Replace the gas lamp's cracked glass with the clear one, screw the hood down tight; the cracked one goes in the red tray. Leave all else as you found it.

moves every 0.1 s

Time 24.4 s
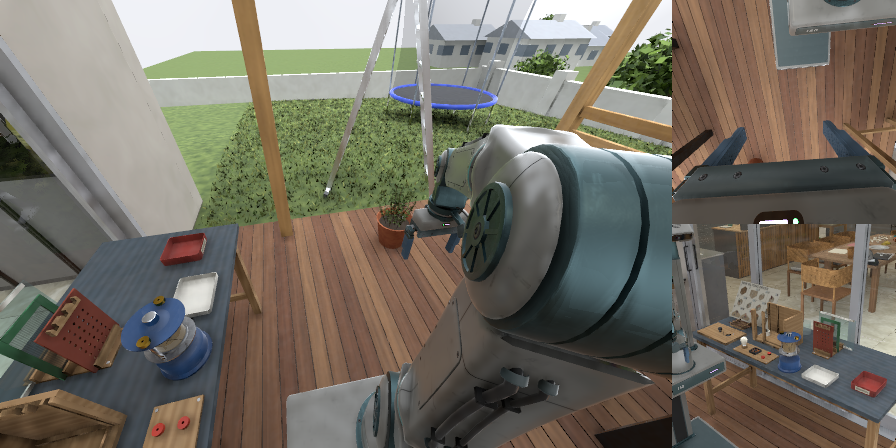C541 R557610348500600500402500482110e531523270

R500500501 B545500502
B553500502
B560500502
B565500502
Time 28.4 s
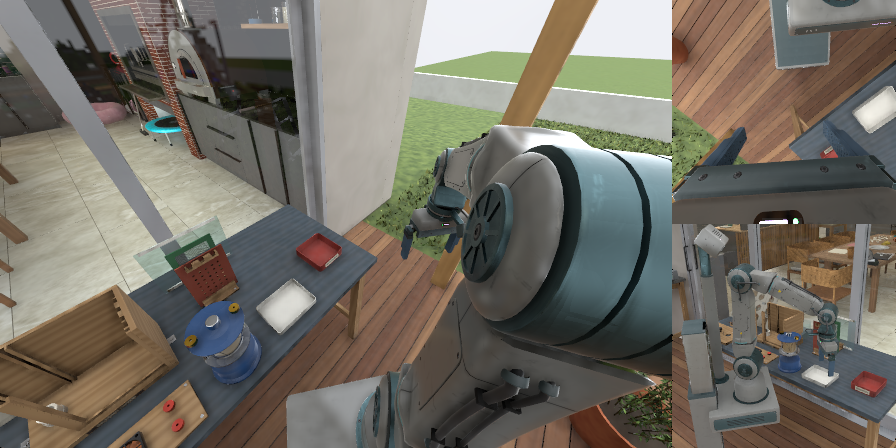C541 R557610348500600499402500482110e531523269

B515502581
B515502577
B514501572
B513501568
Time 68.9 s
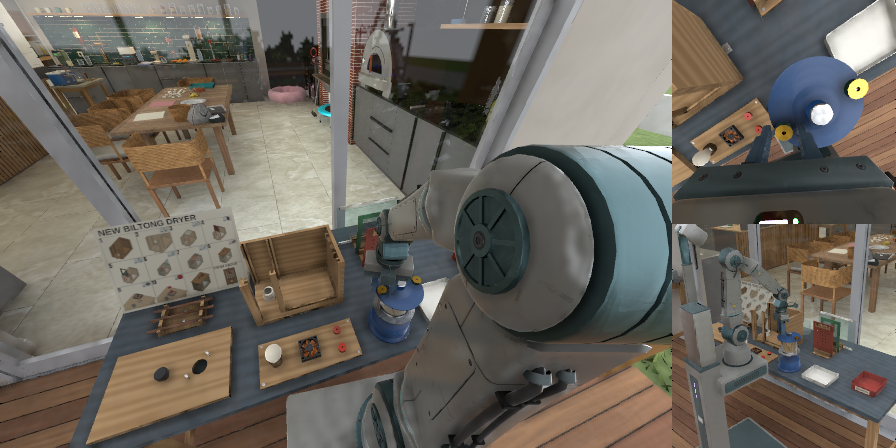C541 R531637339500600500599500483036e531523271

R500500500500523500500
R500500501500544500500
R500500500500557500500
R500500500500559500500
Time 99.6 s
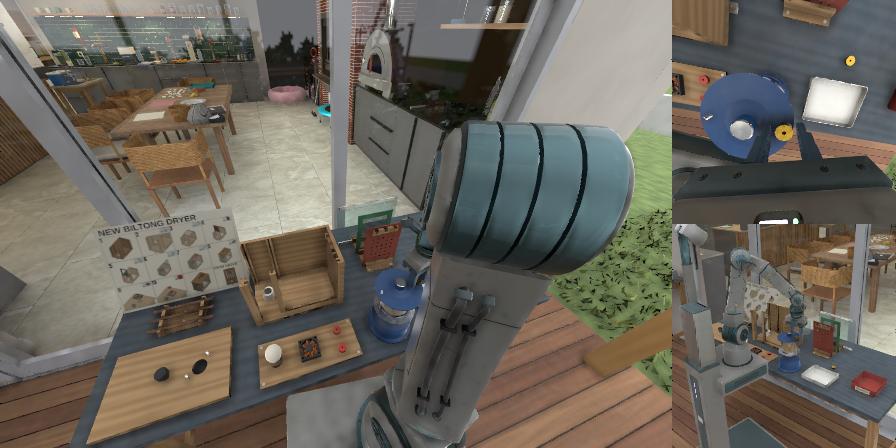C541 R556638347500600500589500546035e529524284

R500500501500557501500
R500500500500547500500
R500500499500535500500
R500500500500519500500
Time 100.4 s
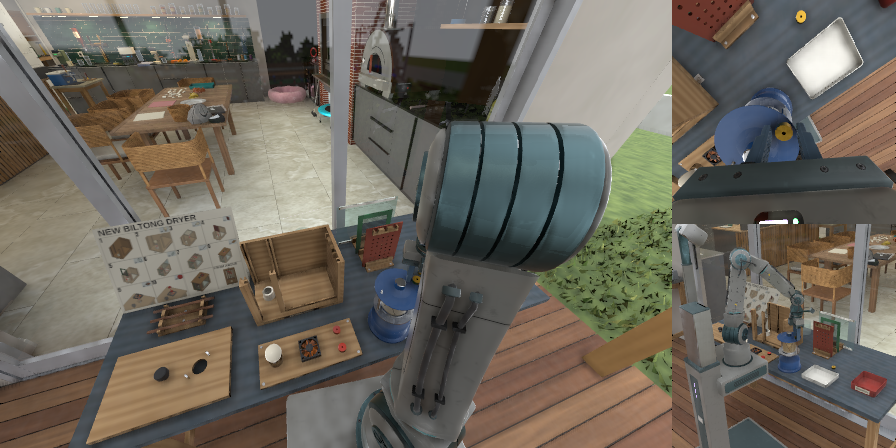C541 R556638347500600500597500475035e527524285

R500500499500500500465
hold
hold
hold
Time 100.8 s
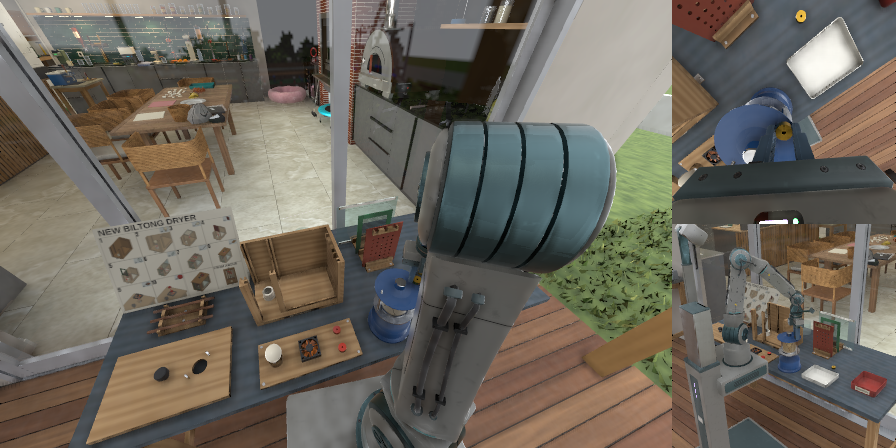C541 R556638347500600500597500475023e527524285

R501500500500496500500
R500500500500477500500
R500500500500456500500
R500500500500444500500
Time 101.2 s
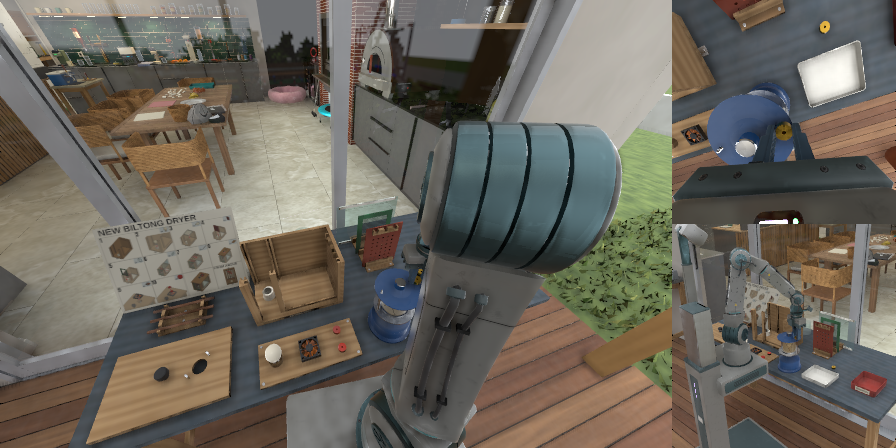C541 R556638347500600500599500515023e528524285

R500500500500442499500
R500500500500442499500
R500500500500441500500
R500500500500441500500
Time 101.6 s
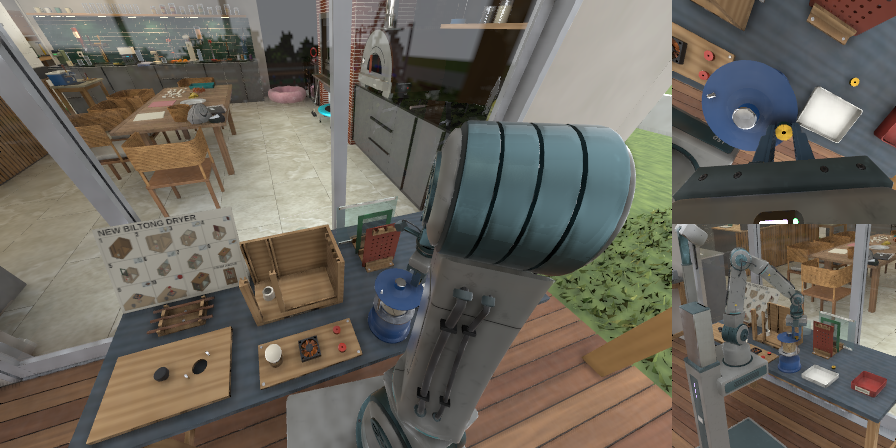C541 R557637347500600500556500583023e529524284

R500500500500441500500
R500500500500442500500
R500500500500442499500
R500500499500441499500
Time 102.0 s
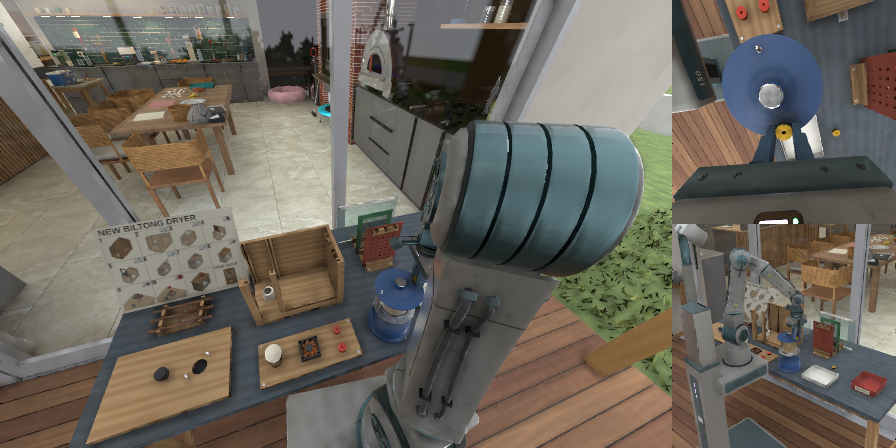C541 R556637347500600500478500597023e530524284

R500500499500441500500
R500500499500441500500
R500500499500442500500
R500500499500442500500
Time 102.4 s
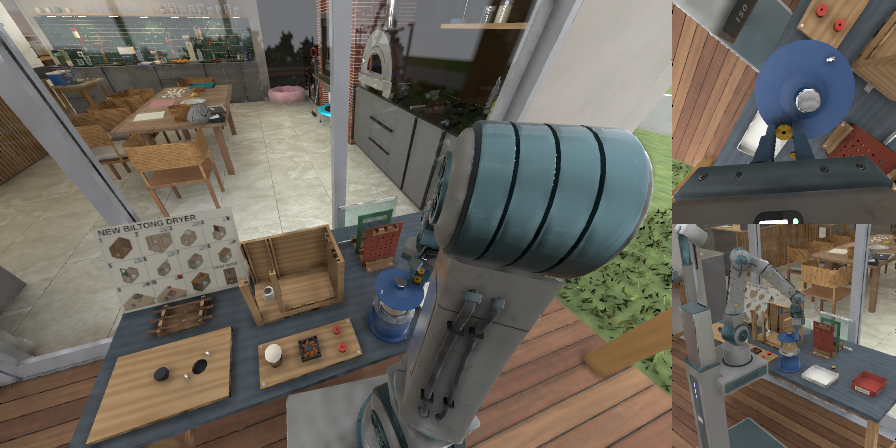C541 R557637347500600500413500550023e531524284

R500500499500442500500
R500500499500441500500
R500500499500441500500
R500500499500441500500
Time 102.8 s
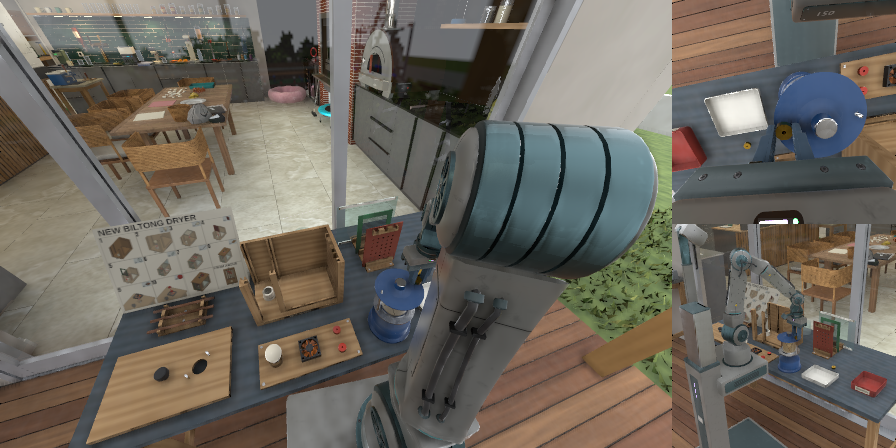C541 R556637347500600500405500470023e531524283

R500500499500442500500
R500500499500442500500
R500500499500441499500
R500500499500441499500
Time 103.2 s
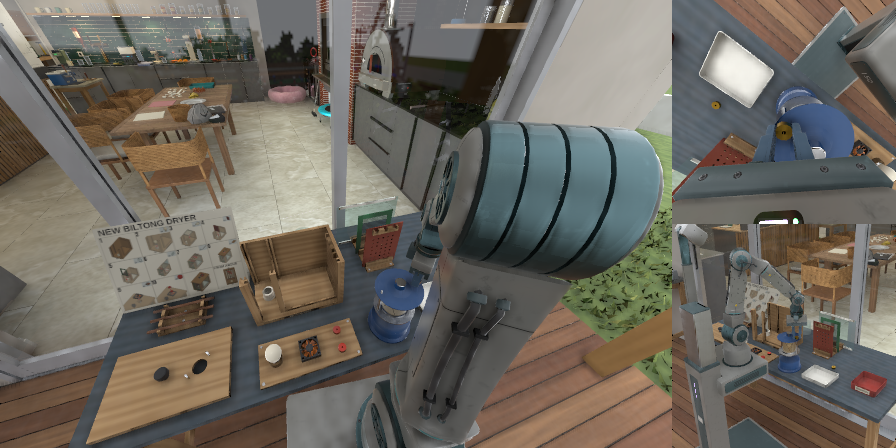C541 R556637347500600500458500409023e531524283

R501500499500441500500
R501500499500442500500
R501500499500442500500
R501500500500441500500
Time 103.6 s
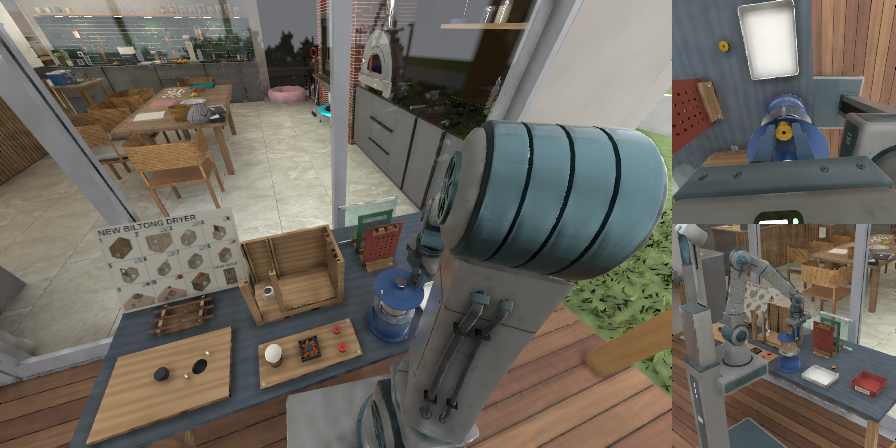C541 R556637347500600500537500407023e532524283

R500500500500443500500
R500500500501453500500
R500500500501465500513
R500500500500481500500
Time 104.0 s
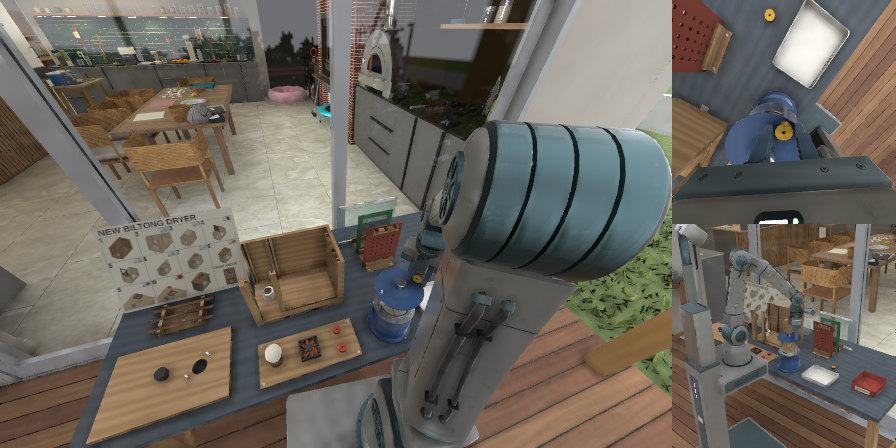C541 R556637347500600500584500445036e532524283

R500500500500493500500
hold
R500500500501504500500
R501500500500523500500
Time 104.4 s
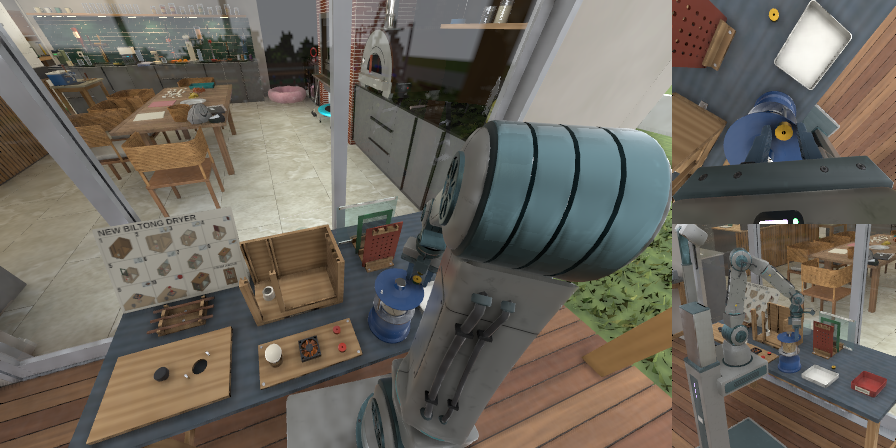C541 R556637347500600500583500443036e532524283

R500500500500544500500
R500500500500556500500
R500500500500558500500
R500500500500559500500
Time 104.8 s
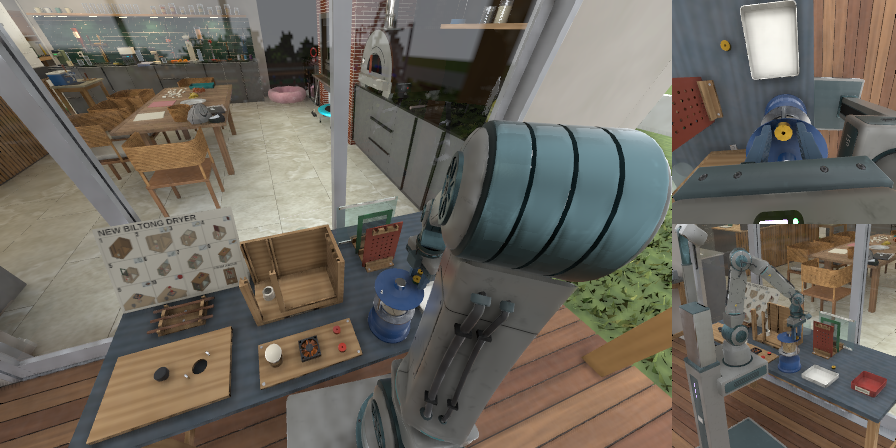C541 R557637347500600500520500402036e532524283

R500500500500559500500
R500500500500559500500
R500500500500559501500
R500500500500558501500e496500502
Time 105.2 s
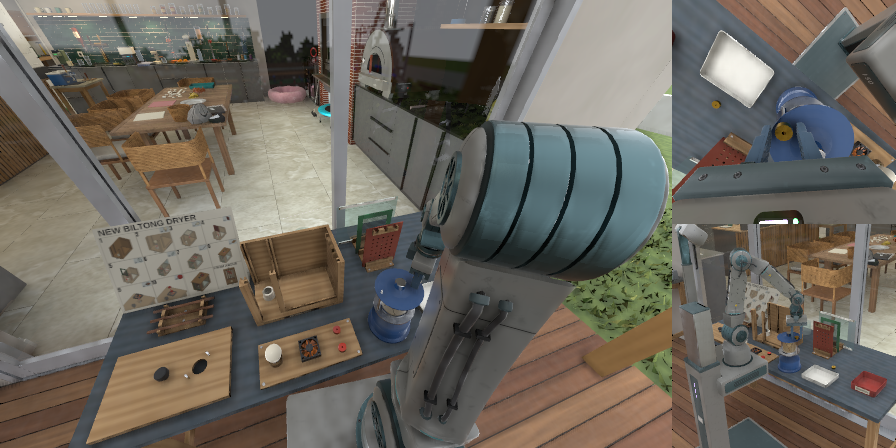C541 R556637347500600500441500419036e532524283

R500500500500558500500
R499500500500558500500
R500500500500559500500
R501500500500559501500
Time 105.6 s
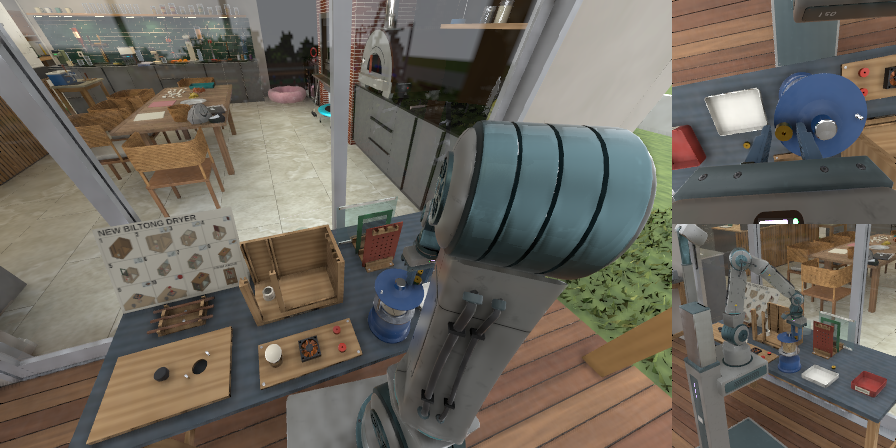C541 R556637347500600500401500488036e531524283

R500500500500559501500
R500500500500559500500
R500500500499559500500
R500500500500558500500
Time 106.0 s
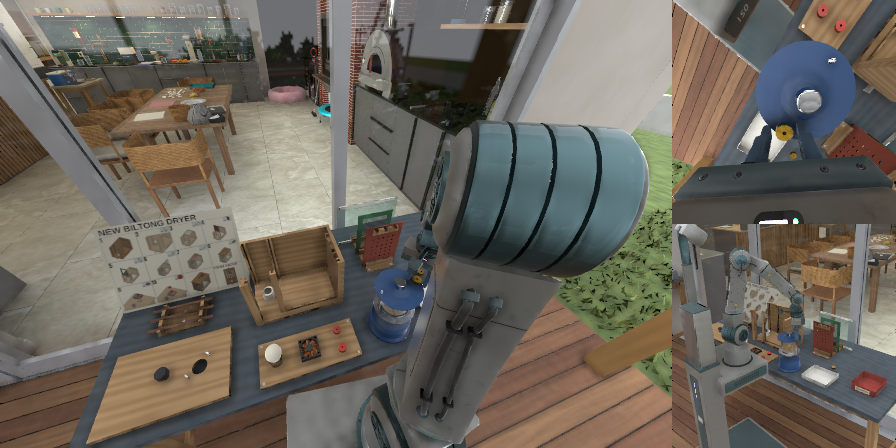C541 R557637347500600500424500566036e530524284

R500500500500558500500
R500500499500559500500
R500500500500559501500
R500500500500559500500
